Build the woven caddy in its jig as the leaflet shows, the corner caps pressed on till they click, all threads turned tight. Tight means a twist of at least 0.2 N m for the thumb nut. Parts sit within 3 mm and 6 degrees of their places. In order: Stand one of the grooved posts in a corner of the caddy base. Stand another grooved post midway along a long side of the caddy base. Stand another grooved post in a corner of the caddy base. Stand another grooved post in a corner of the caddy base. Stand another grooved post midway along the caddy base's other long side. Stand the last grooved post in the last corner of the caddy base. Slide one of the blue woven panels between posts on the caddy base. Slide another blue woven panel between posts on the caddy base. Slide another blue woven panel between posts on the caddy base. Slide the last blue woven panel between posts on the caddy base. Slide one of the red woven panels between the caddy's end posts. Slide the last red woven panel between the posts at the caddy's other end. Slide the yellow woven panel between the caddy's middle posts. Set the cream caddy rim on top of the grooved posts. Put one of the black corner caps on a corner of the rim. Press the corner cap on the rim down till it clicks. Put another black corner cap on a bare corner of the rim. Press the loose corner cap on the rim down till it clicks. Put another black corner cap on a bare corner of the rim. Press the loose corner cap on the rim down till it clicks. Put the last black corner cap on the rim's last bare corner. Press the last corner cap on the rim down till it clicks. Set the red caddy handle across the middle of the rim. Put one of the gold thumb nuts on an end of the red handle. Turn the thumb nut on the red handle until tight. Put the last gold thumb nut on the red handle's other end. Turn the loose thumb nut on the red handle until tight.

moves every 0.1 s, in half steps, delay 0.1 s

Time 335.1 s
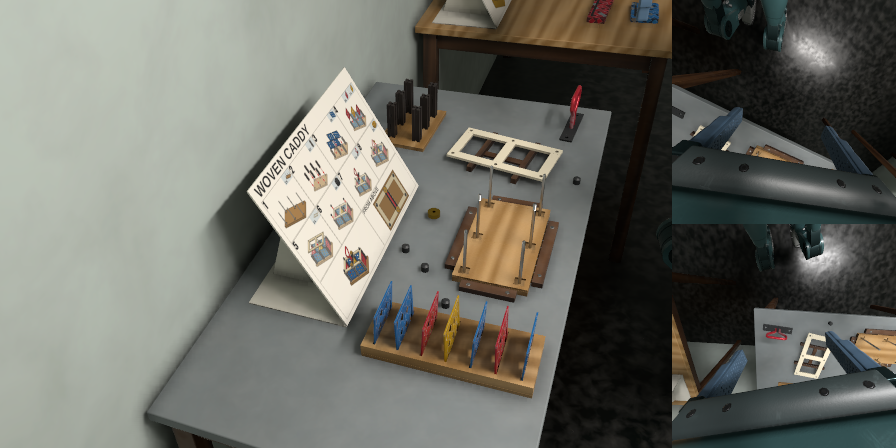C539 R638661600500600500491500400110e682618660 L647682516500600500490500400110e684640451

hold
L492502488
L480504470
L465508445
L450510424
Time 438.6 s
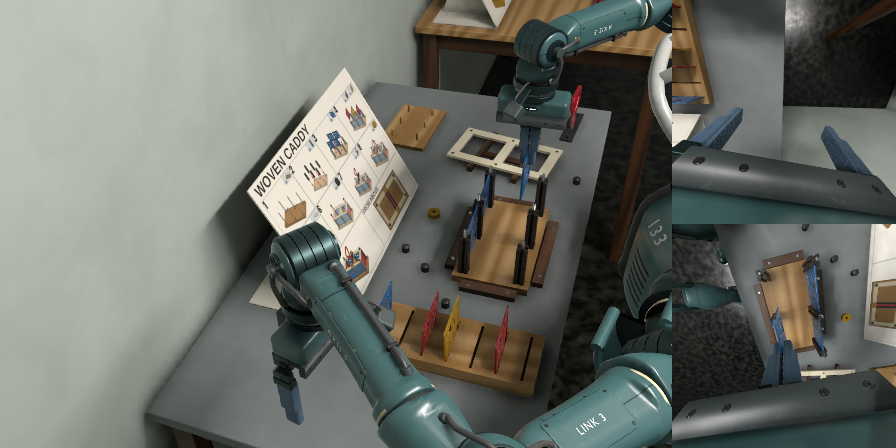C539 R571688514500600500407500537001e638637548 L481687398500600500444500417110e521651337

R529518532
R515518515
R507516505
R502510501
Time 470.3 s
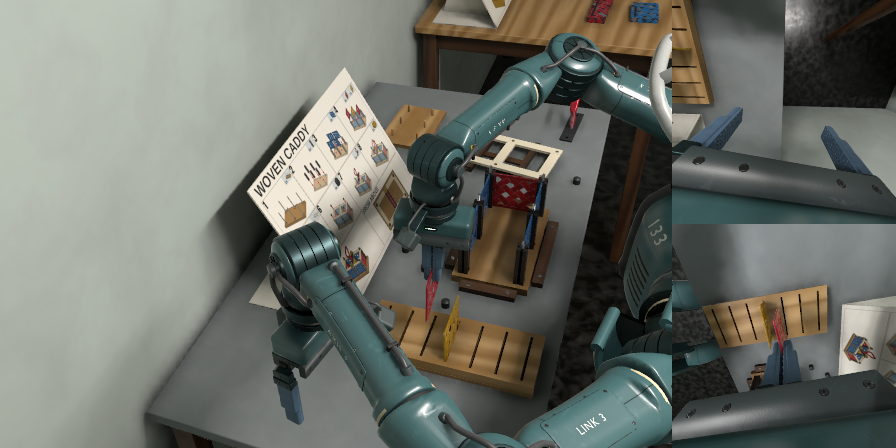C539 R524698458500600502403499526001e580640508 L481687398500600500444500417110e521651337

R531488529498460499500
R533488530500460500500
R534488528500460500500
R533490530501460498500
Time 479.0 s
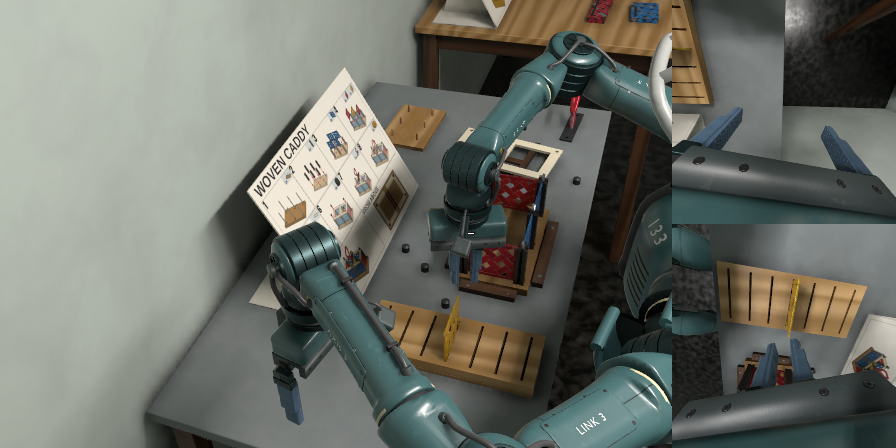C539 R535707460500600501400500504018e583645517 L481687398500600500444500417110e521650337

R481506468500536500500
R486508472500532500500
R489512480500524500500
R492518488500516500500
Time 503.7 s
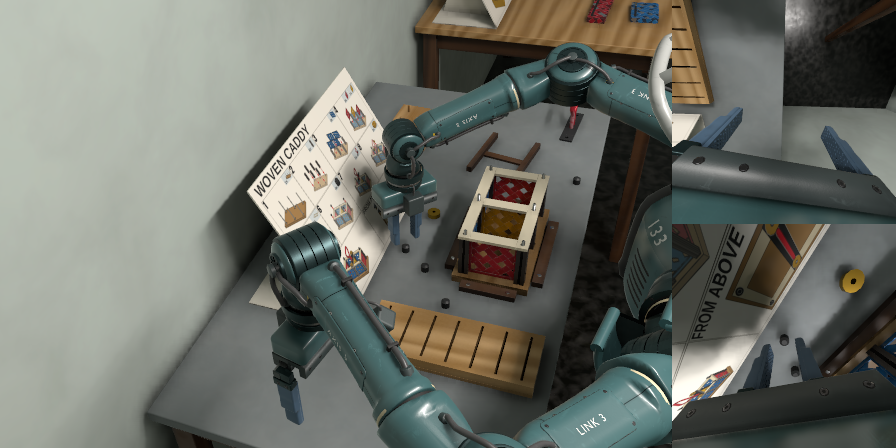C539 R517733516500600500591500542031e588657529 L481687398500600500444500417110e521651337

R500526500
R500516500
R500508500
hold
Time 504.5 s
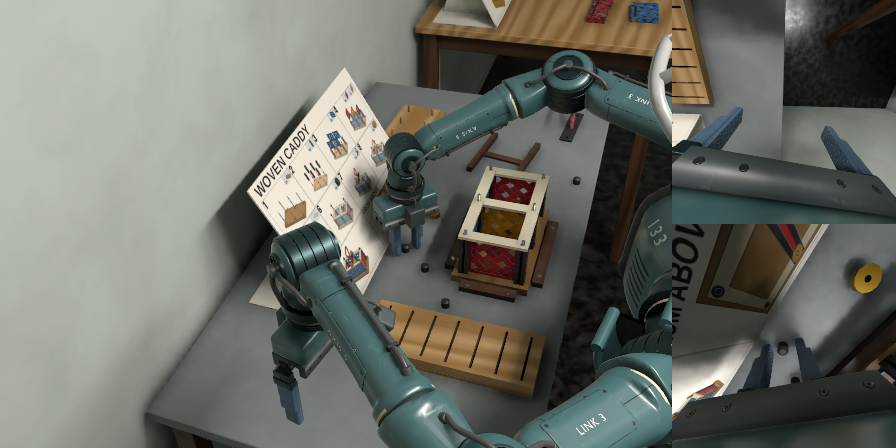C539 R517738516500600500591500542030e588659528 L481687398500600500444500417110e521651337

hold
hold
hold
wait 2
R500480500
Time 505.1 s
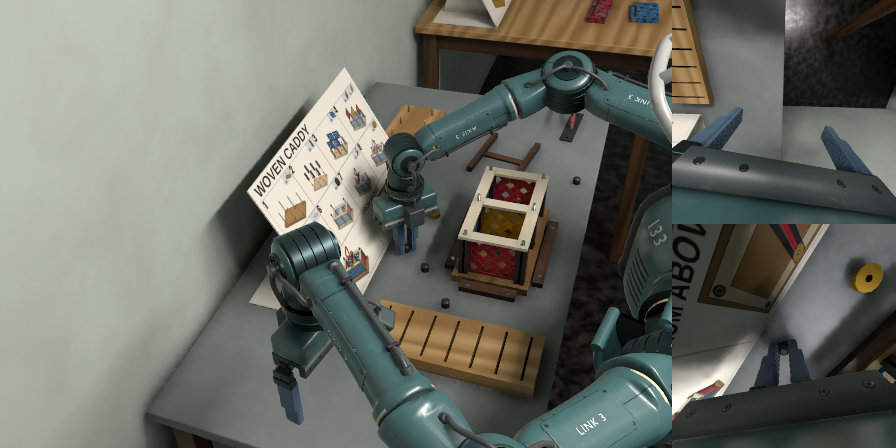C539 R517738516500600500591500542013e587659528 L481687398500600500444500417110e521651337

R503456499e506470501
R509428495500498500500e515454505
R520412489500496500500e525442509
R530402482500494500500
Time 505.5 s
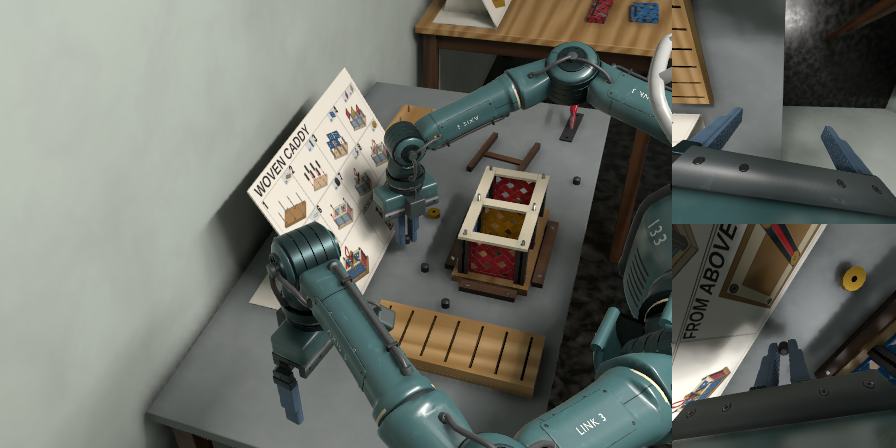C539 R518727515500600500590500543013e590651529 L481687398500600500444500417110e521651337

R538402477498492499500
R547408472499490497500
R555418465501488498500
R567436457500488500500
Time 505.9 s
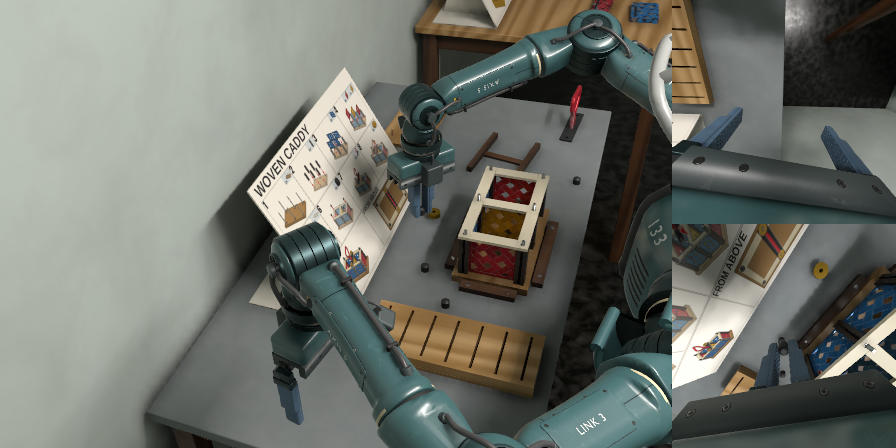C539 R525710511500600500588500547013e597642531 L481687398500600500444500417110e521651337

R580454452500488500500
R588476449499490497500
R589494445499490497500
R590504443499490497500e543478512
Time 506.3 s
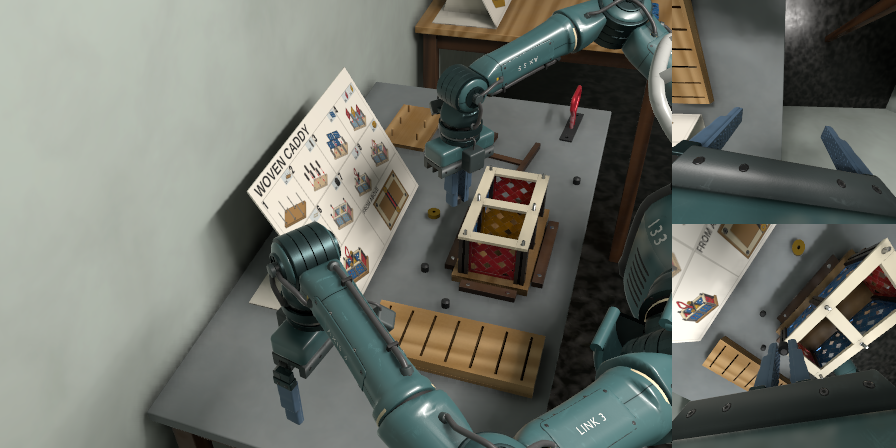C539 R543699500500600500584500555013e610632536 L481687398500600500444500417110e521651337

R587506446500490500500e538478508
R577506453500492500500e531482505
R562508462499494497500
R542512473499496497500
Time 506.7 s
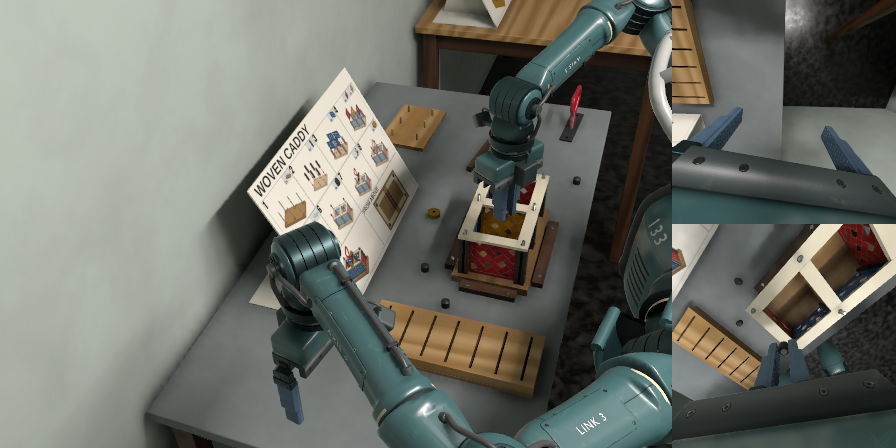C539 R558700491500600501580500560013e615629537 L481686398500600500444500417110e521650337

R525516483
R512516492
R503514497
R500510500
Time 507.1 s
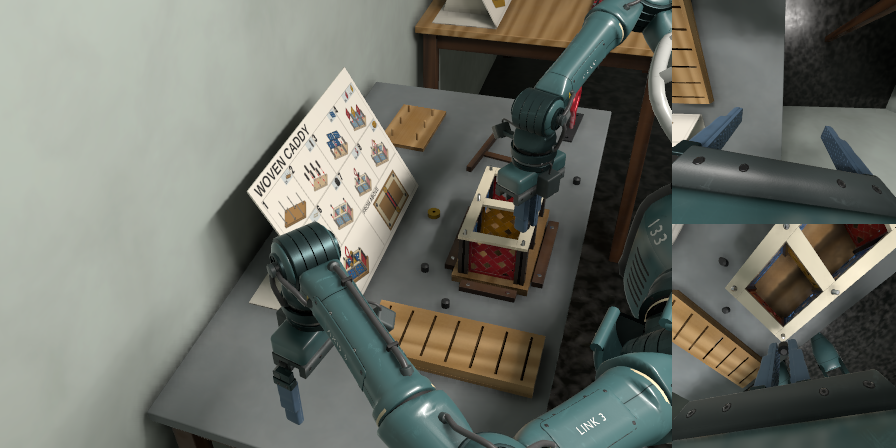C539 R565703487501600500579499561013e616629537 L481687398500600500444500417110e521650337

hold
hold
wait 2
R500512500
R499522497497500501500
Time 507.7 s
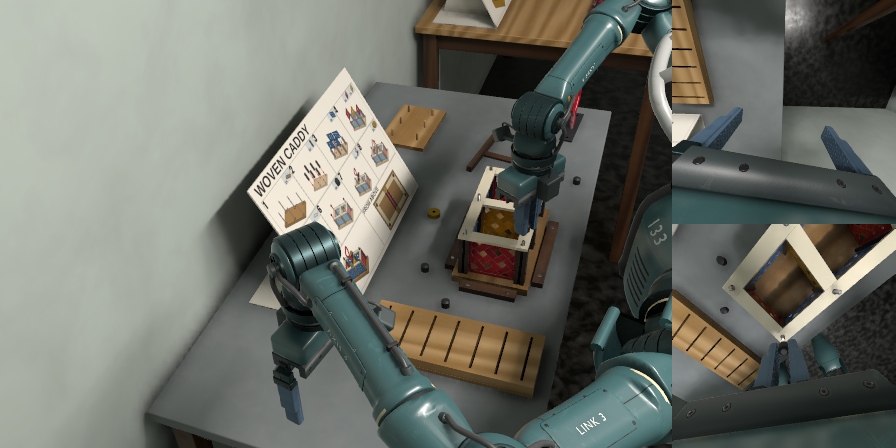C539 R565704487501600500579499561013e616630538 L481687398500600500444500417110e521650337

R499524497
R500518500
R500512500
R500508500
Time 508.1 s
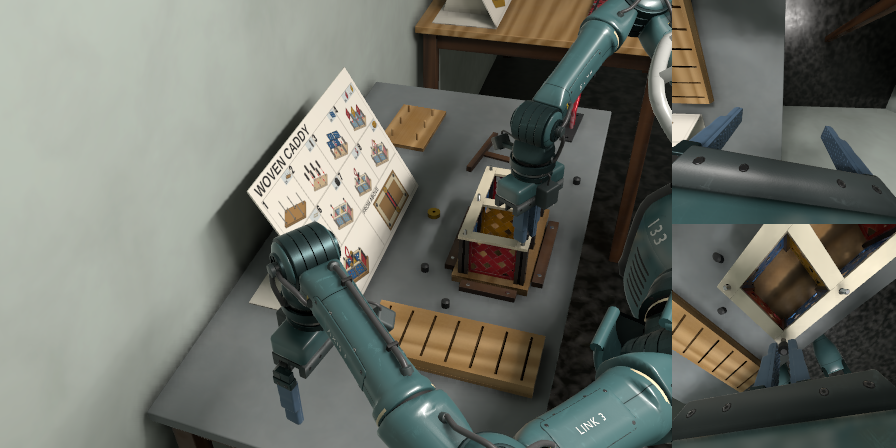C539 R565708486501600499579500561013e615631538 L481687398500600500444500417110e521650337

R500506500
R500506500
R500506500
R500508500
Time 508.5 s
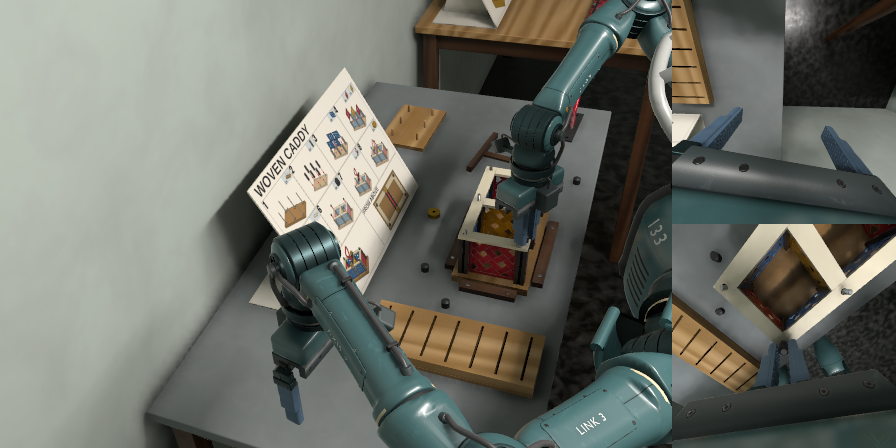C539 R565710486500600499579500561013e615632538 L481687398500600500444500417110e521650337

R500508500
R500508500
R500506500
hold
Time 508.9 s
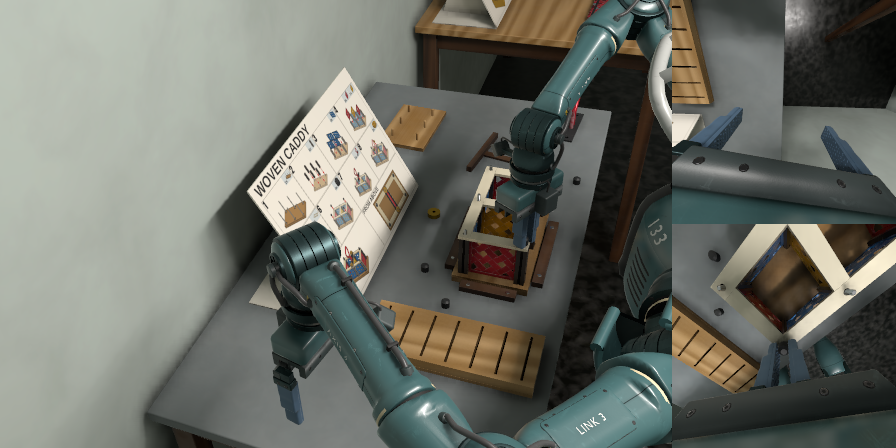C539 R565711486500600499579500561013e614632538 L481687398500600500444500417110e521650337

hold
R500502500500500500510
hold
hold
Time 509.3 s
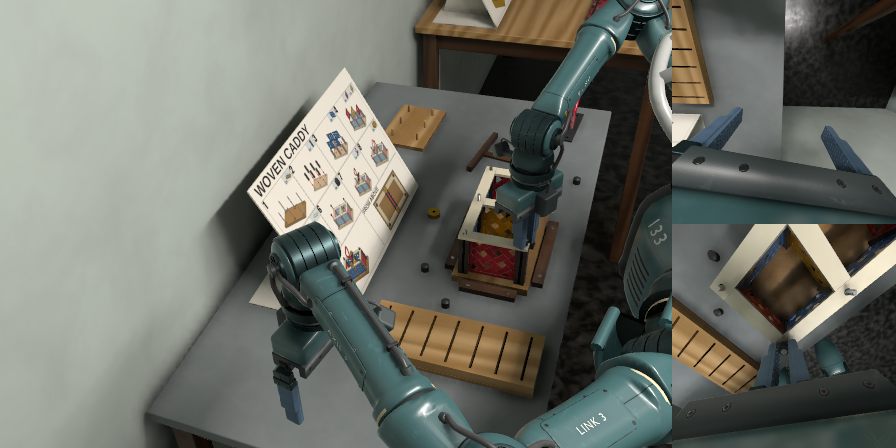C539 R565712486500600499579500561022e614633538 L481687398500600500444500417110e521650337

hold
R500494500
R500486500502500501500
R500478500
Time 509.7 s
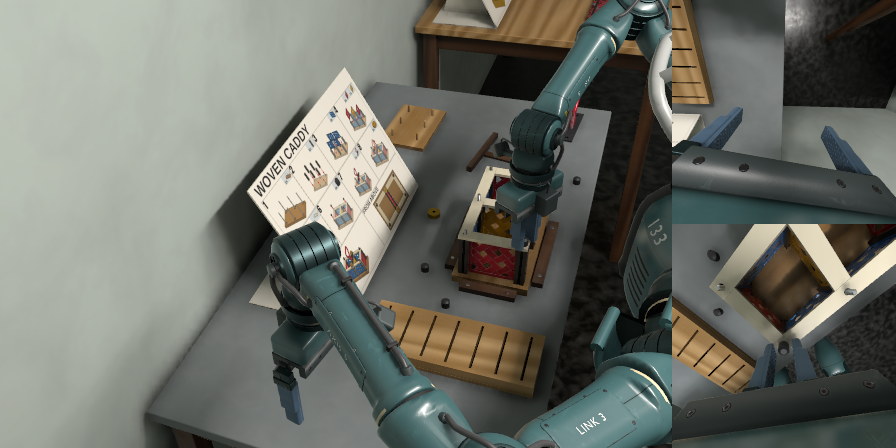C539 R565711486500600499579500561023e614632538 L481687398500600500444500417110e521650337

R502476501
R500482500
R500492500
R500498500
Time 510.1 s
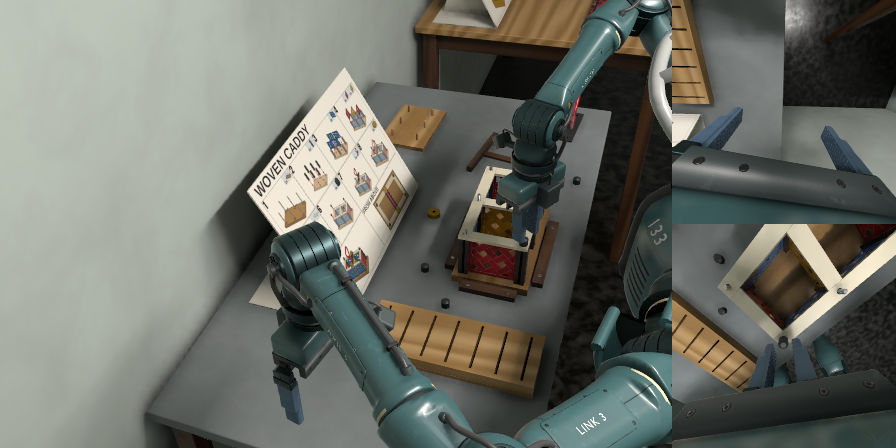C539 R565707486500600500579500561023e615631538 L481687398500600500444500417110e521650337

hold
R500500500500500500476
hold
hold
hold
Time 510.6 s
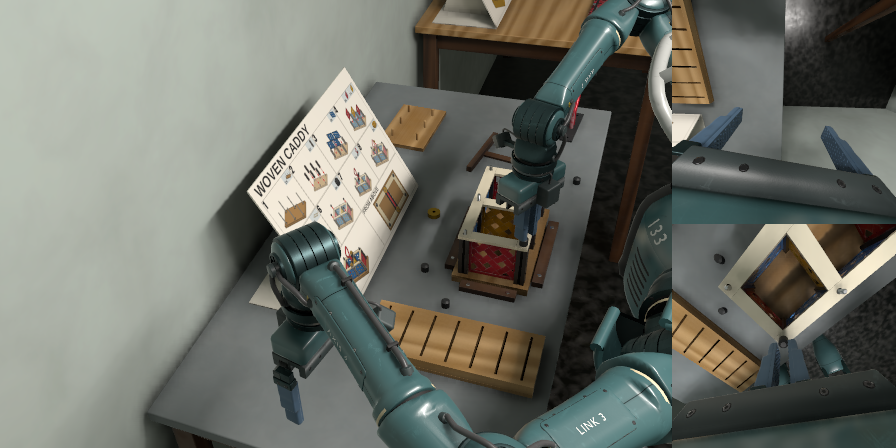C539 R565707486500600500579500561004e615631538 L481687398500600500444500417110e521650337

hold
hold
R500504500
R500510500
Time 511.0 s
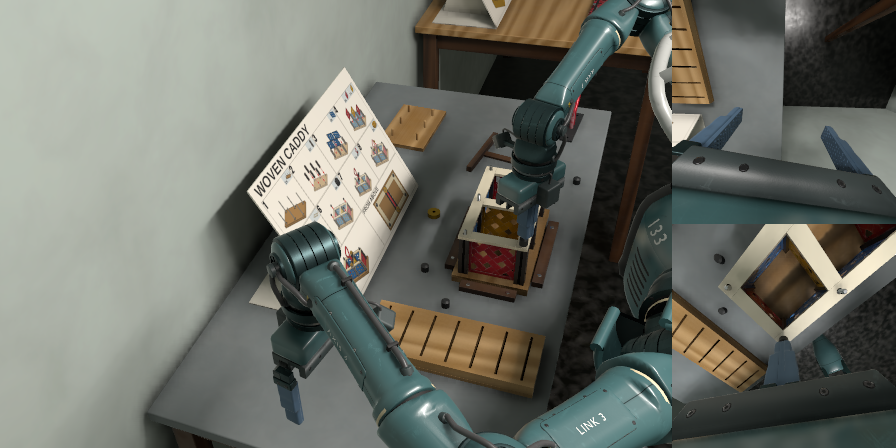C539 R565707486500600500579500561000e615631538 L481687398500600500444500417110e521650337

R500516500
R500520500
R500524500
R500532500
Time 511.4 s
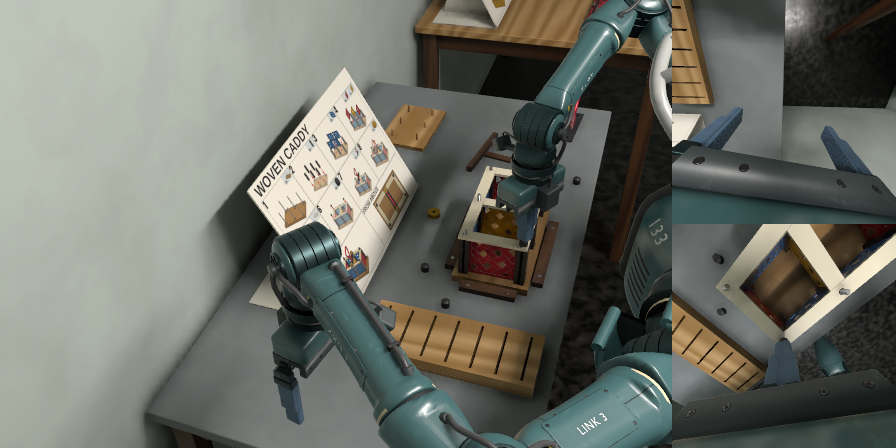C539 R565709486499600500579500561000e615631538 L481686398500600500444500417110e521650337

R500536500
hold
hold
R497502501500500500510
R497502501500500500505
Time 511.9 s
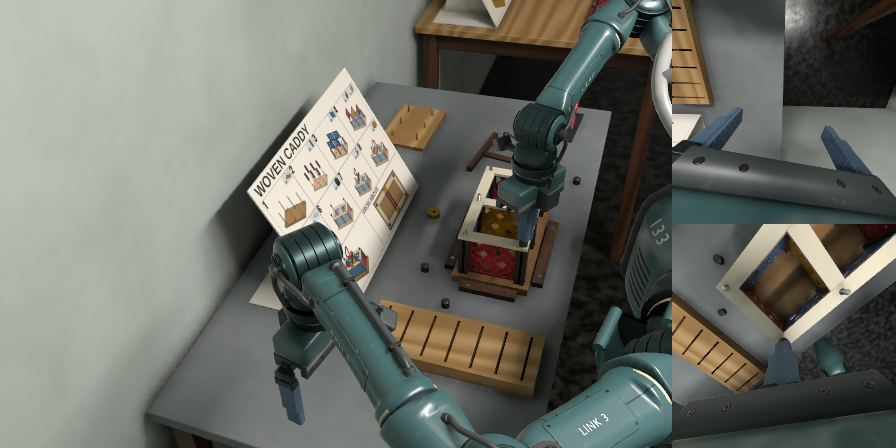C539 R565709486499600501579500561000e615631538 L481687398500600500444500417110e521651337

hold
hold
hold
R501484498
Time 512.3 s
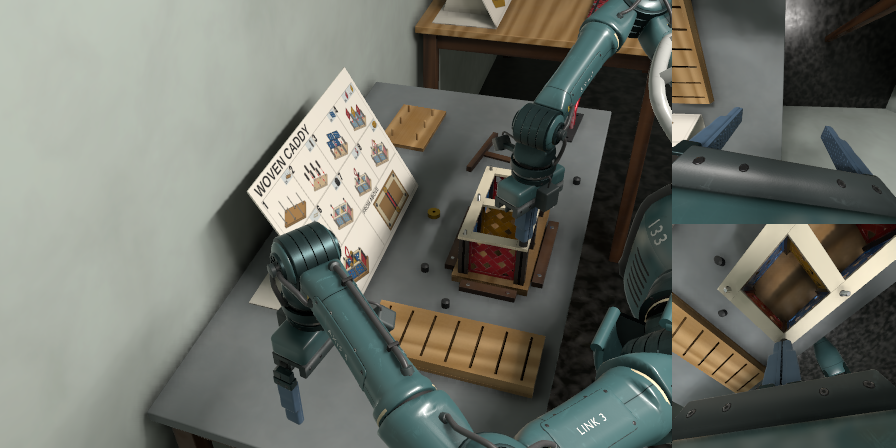C539 R564709487499600501579500561000e615631538 L481686398500600500444500417110e521650337

R500464500498498499532 L500502500
R487450505500494500500
R468454512500488500500
R442472523500478500500
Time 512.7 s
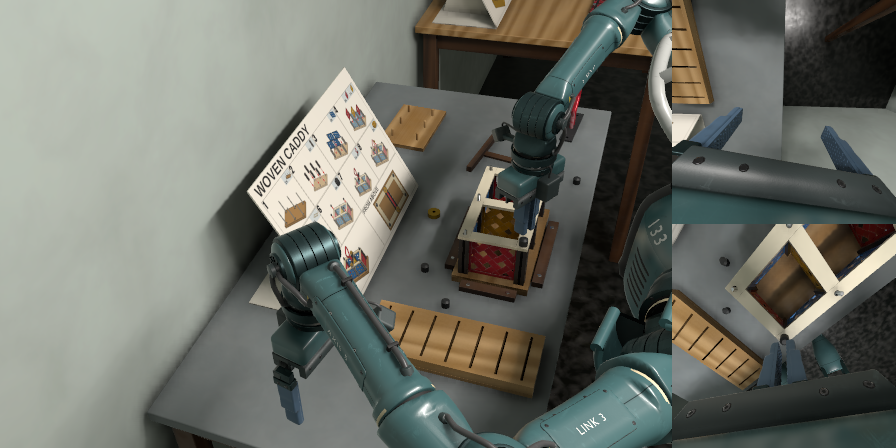C539 R564703487499600500578500562013e616630538 L481687398500600500444500417110e521651337

R424492530498468499500
R413502534500464500500
R411504535500462500500
R416510533500462500500e451524483
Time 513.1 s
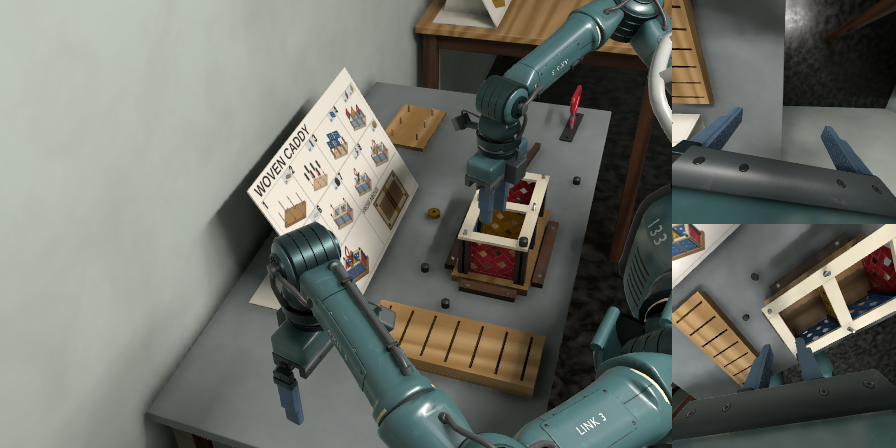C539 R549699493500600500564500577032e610633536 L481687398500600500444500417110e521650337

R424522530500462500500
R435542524501464503500
R446558520501464503500
R458572517500462500500
